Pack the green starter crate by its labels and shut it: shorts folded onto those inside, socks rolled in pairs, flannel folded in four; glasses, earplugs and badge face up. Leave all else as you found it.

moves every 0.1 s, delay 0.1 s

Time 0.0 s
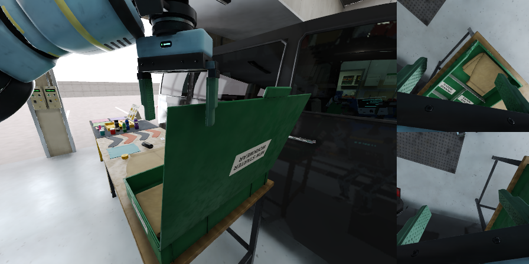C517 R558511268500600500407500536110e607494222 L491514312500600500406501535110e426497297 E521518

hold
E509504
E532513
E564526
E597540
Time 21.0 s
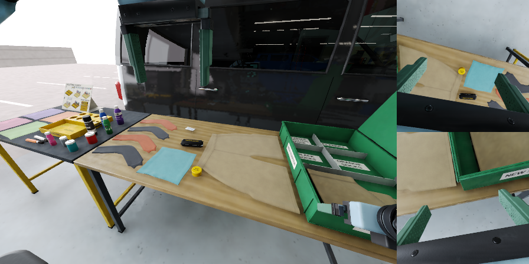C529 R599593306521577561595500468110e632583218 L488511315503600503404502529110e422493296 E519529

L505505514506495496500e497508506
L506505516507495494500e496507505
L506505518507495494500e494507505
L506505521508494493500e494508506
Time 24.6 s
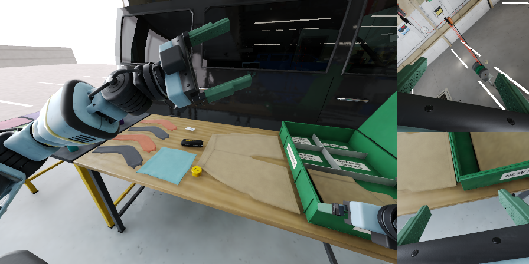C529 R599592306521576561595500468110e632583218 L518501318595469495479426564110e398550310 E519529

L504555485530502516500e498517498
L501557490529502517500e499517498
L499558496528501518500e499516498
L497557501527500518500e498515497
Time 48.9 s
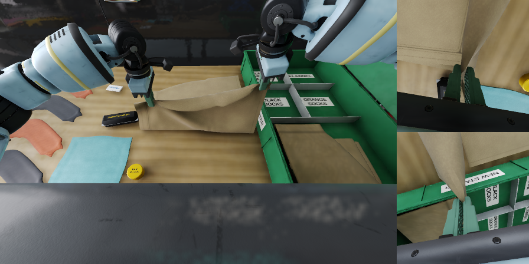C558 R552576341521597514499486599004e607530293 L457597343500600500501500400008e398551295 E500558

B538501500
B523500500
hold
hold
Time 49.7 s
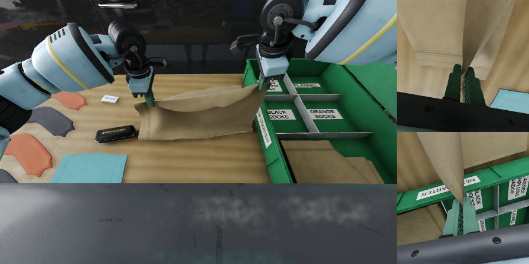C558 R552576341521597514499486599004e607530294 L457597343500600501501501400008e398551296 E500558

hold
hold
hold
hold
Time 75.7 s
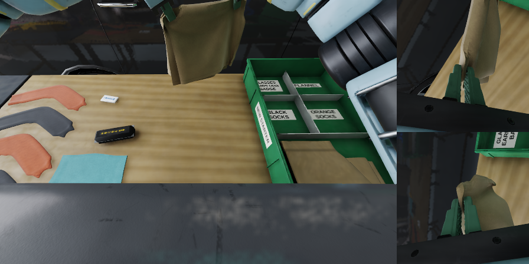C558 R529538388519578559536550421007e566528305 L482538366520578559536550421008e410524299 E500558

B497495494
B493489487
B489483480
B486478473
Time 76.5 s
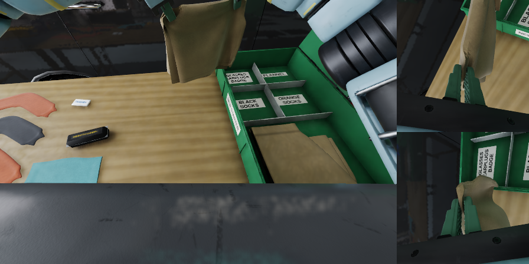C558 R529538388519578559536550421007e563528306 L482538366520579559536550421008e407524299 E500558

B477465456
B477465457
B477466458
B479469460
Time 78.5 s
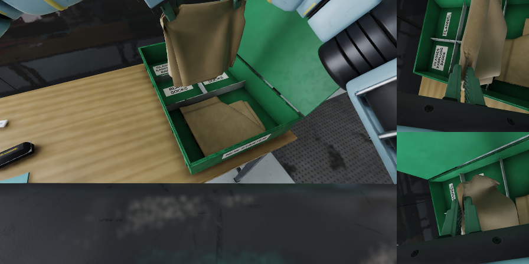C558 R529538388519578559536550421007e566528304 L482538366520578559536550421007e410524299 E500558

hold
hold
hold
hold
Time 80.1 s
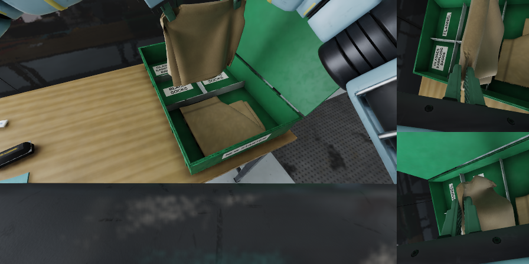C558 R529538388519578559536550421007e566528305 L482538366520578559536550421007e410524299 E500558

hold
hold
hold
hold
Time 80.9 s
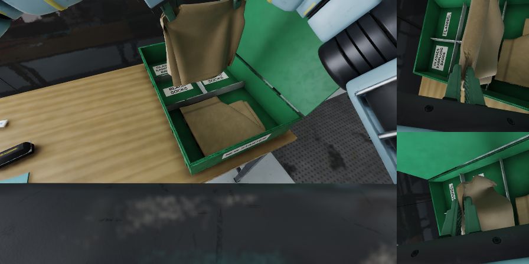C558 R529538388519578559536550421007e566528305 L482538366520578559536550421007e410524299 E500558

hold
hold
hold
hold
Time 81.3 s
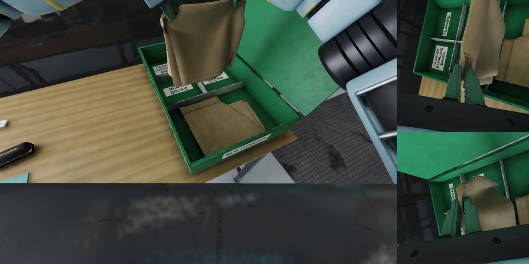C558 R529538388519578559536550421007e566528305 L482538366520578559536550421007e410524299 E500558

hold
hold
hold
hold
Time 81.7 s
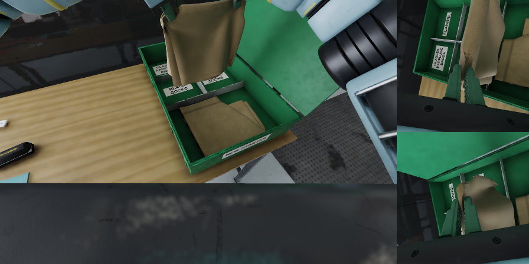C558 R529538388519578559536550421007e566528305 L482538366520578559536550421007e410524299 E500558

hold
hold
hold
hold
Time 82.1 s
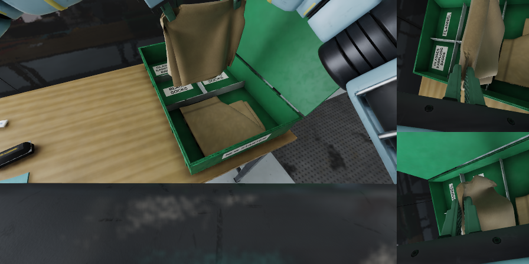C558 R529538388519578559536550421007e566528305 L482538366520578559536550421007e410524299 E500558

hold
hold
hold
hold
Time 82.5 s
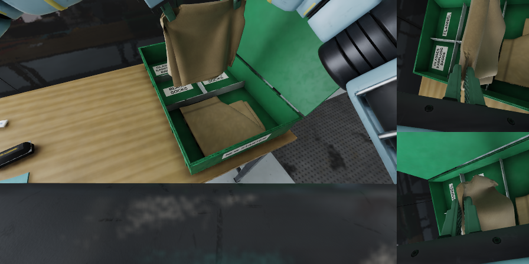C558 R529538388519578559536550421007e566528305 L482538366520578559536550421007e410524299 E500558

R500511503 L499512503
R499523506501501500500 L498524507501501501500
R499529507 L498529509
R499528507 L498527508501500500500
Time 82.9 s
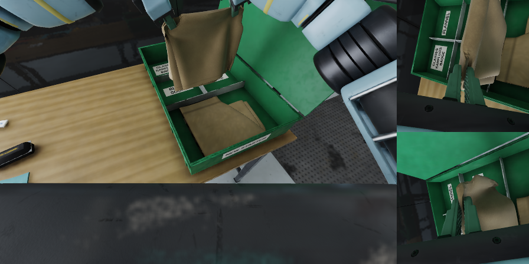C558 R529544390520578559536551422007e566531305 L482545369520578559535551421007e409527300 E500558

R499527507501500501500 L498527507501500500500
R498527507502500501500 L498527507501500501500
R499528507 L498528508501500501500
R500527505501501501500 L499526505501501501500
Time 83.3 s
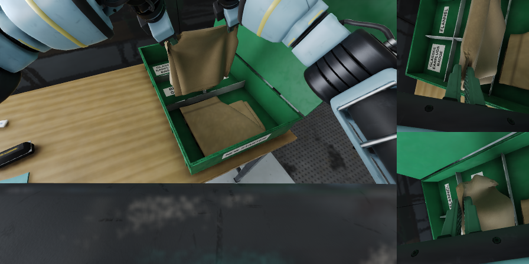C558 R528557393519577561536552422007e567538305 L481557372519578560535552422007e408533300 E500558

R505519491500501501500 L505519491
R511509476499500500500 L512510476499500500500
R516505469498499500500 L515506468498499500500
R516507468497499500500 L515507467497499500500
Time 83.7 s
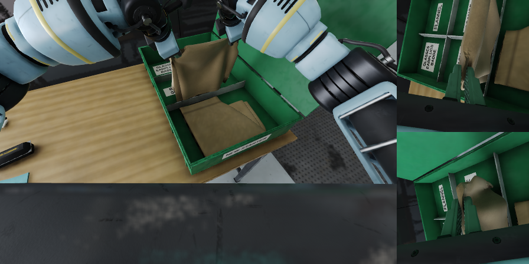C558 R531564388519578560535552422007e573544305 L484564366519578560535552422007e407538300 E500558

R515509469496500500500 L514509469496499500500
R514509469495500500500e529502493 L513510470496499500500
R514509468495500500500e529499492 L513510469496500500500
R515509468496500500500 L513510468495500500500
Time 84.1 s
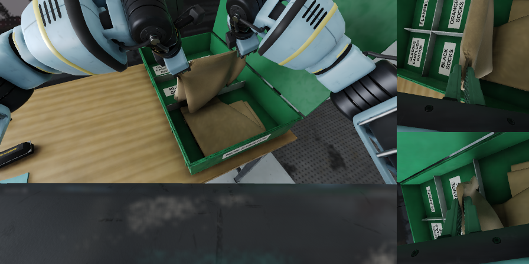C558 R538568374518581556536548420007e586548302 L490568353518581556536547420007e408539300 E500558

R514510468495499500500e524504491 L514509468495499500500
R514510469495499500500e524497490 L514511470496499500500e509500503
R513514472494500499500e521499491 L512515472495500500500
R512519474493500499500e516504492 L510519474493500500500
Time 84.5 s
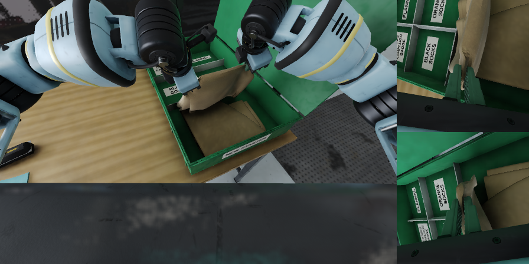C558 R544573361518584552537543418007e598549298 L496573339518584551537542417007e411540302 E500558

R511523475492500499500e516501492 L510523475492499500500
R511521476492499499500e517498491 L511522476492499499500
R511522475492499499500e515504491 L511523476492499499500
R511522476492500499500 L510522476493500500500
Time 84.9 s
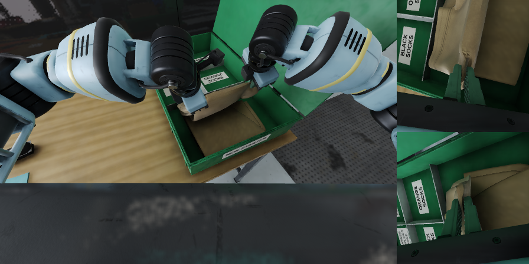C558 R548583350519589542539532414007e605550294 L501583328519589541539532414007e415545302 E500558

R510523479493500499500 L509522479493500500500
R508524483493499500500 L508524483493499500500
R507524485493500500500 L507524485493499500500
R507524485493500500500 L506524485493500499500
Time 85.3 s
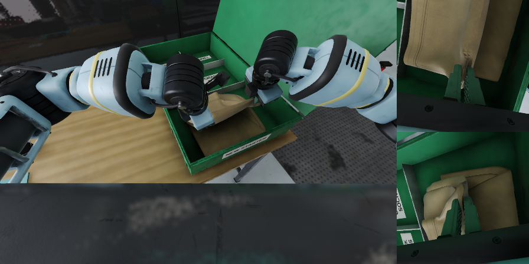C558 R552593341519593532540523411007e610554290 L505593320519593532540523411007e419551303 E500558

R507524484493500499500 L506524484493500499500
R507524484494500499500 L506524484494500500500
R506523487494500499500 L506523486494500499500
R505522489494500499500 L505522489494500499500
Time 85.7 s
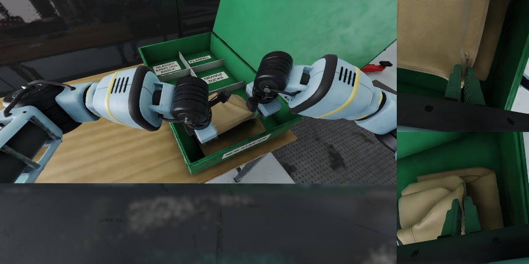C558 R555604334520595524540514410007e613559287 L508604313520595523540514409007e421558302 E500558

R505521491494500499500 L504521491494500499500
R505520491494500499500 L504519491494500499500
R503512494 L502512494
hold
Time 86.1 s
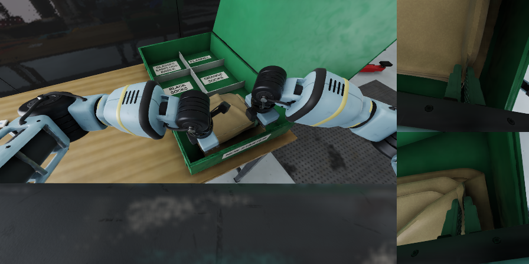C558 R557613331521596516540506409007e613563285 L510613309521597515541505409007e422564301 E500558

hold
hold
R501502498 L501502498
R502504496499499499503 L502504496500500500503
L502503496
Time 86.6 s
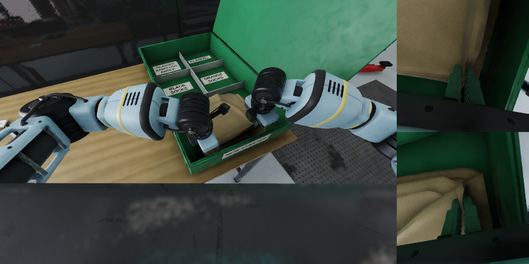C558 R557613330521596516540506409007e614563285 L510613309521596515541506409007e422565300 E500558

R501501498500500500510 L501500497499500500511
R501499499
R500499499500500500510 L500499499500500500510
R500499499e500496501 L501499499
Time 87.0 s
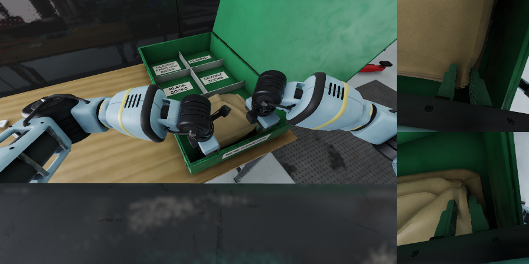C558 R558614329521596516541506409020e614563284 L510614308521597515541505409021e422566300 E500558

R500497498 L501497498
R502486497 L501487496
R503476495500500500505 L502476495500500500505
R503470494e506478502 L503471494
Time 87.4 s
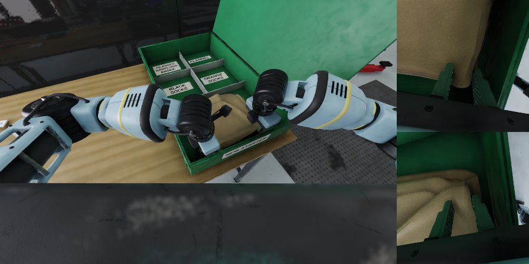C558 R558611328522596515541505409030e615562284 L511611307521597515541505409031e423565301 E500558

R501470493499500500507e505473503 L502470494500500500507
R497466495e501470506 L497466495
R492462496500500500507e497465508 L492462496500500500507e495477504
R489460495e495462508 L489461496e493476503
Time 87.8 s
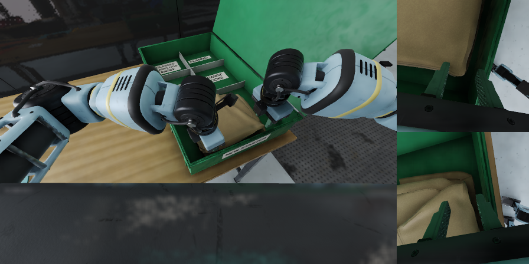C558 R558598326521596515541505409042e617551286 L511598304522596515541505409043e424558303 E500558

R490462495e494462506 L490463496
R494478497e496477503 L493478497
R498493500 L498493499
hold
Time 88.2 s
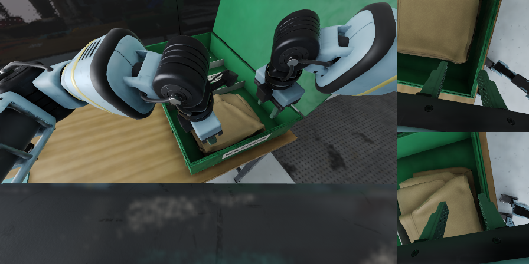C558 R555583324522596516541505409049e615537288 L507583303522596515541505409050e422549304 E500558

hold
hold
hold
R494501509500497499500e493493505 L490501515501493499500
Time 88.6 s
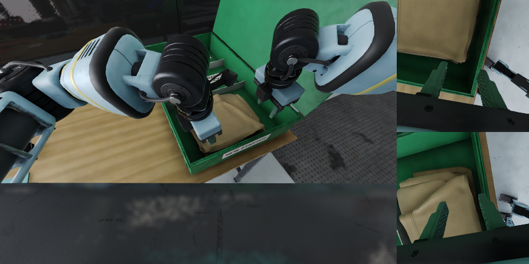C558 R555583324522596515541505409049e615537288 L507583303522596515541505409050e422549304 E500558

R488502519501493498503e485488510 L480502530502486499503
R485503523502492497500e483491511 L475503535502483498500
R485503522502492497500 L475503535502483498500
R486503521502492498500 L476503534502483498500
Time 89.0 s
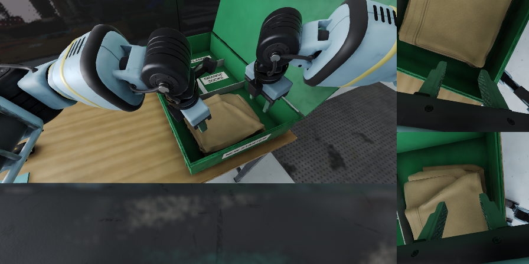C558 R550584332523595519550505413052e610533292 L499584314520596522558506419053e415550302 E500558

R487503522502491498500 L477503534502484498500
R486503522502491498500 L476503534503484499500
R485503522502492498503 L476503534503483499503
R486503522502492497500 L476503534502483498500
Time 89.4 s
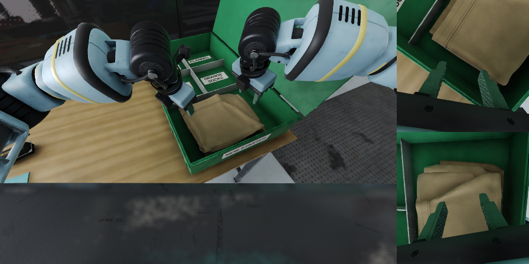C558 R543586341524594524561505421052e602534296 L488586330516594530577507436053e407551299 E500558

R486503522502492497500 L476503534502484498500
R486503521502492498500 L476503534502484498500
R486503521502492498500 L476502534503483498500
R486502522502491497500 L476502533503484499500
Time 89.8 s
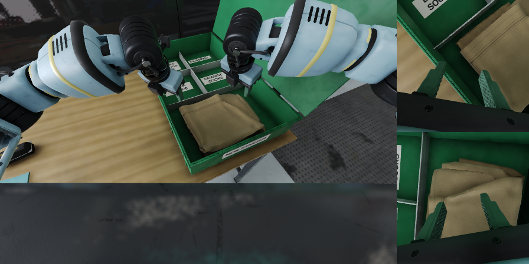C558 R537587351524592530570505429055e594534300 L477587345510593535591506458056e403552297 E500558

R486502522502491497503 L476503533502484499503
R486503522502492498500 L475503534502483498500
R486503521502492498500 L476503533503484498500
R486503521502492498500 L476503533503484499500
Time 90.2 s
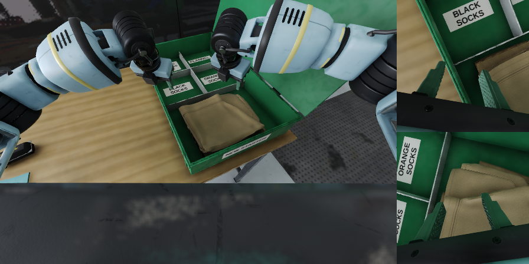C558 R531588361524591535579503439058e586535302 L466588360503592540598504482056e402552297 E500558

R486502522502492498500 L476503533502484499504
R486502522502492498500 L476502533503484498500
R485503522502491497503 L475502534503483498500
R485503521502492497500 L475503533502483498500
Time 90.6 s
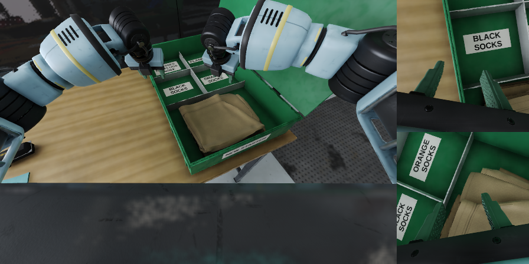C558 R525589371522589540586501449059e577536304 L455589374495590543600502507060e404552298 E500558

R487503520502492498500 L478503530502485499500
R492502513 L486501519502491500500
hold
hold
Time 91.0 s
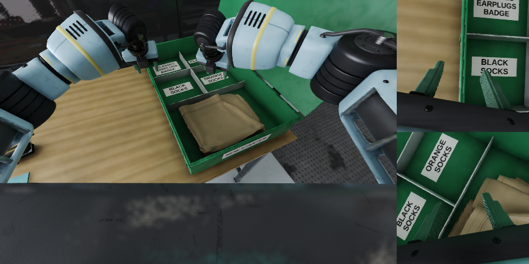C558 R520590377521588543590500457061e569537305 L447590384489589543597500525060e408552300 E500558

hold
hold
B500501500
B500503501
B500505502
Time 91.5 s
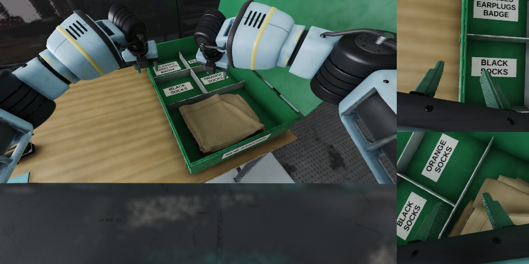C558 R520590377521587544590500457061e569537305 L447590384488589544597501525060e408552300 E500558

B500507502
B499509502
B499511503
B499513504
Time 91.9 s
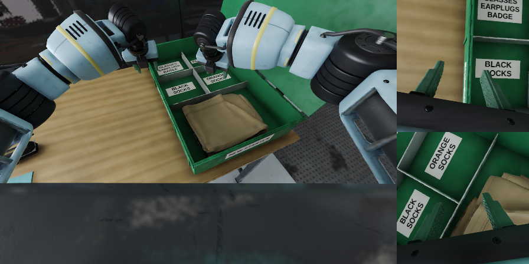C558 R520590377521587544590500457061e569537305 L447590384488589544597501525060e408552300 E500558

B499515504
B499517504
B499519505
B499520506
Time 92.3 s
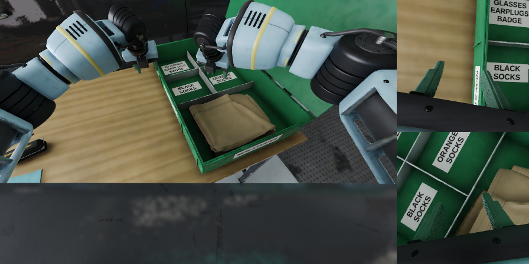C558 R520590377521587544590500457061e569537305 L447590384488589544597501525060e408552300 E500558

B498522507
B498524507
B498525507
B499526507
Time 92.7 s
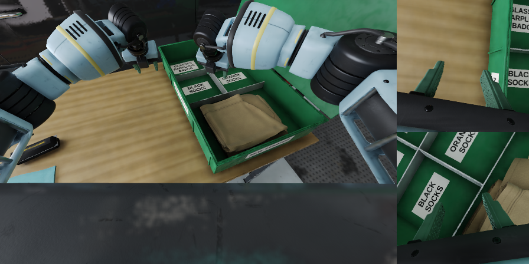C558 R520590377521587544590500457061e569537305 L447590384488589544597501525060e408552300 E500558

B498528508
B498530509
B498531509
B498533509
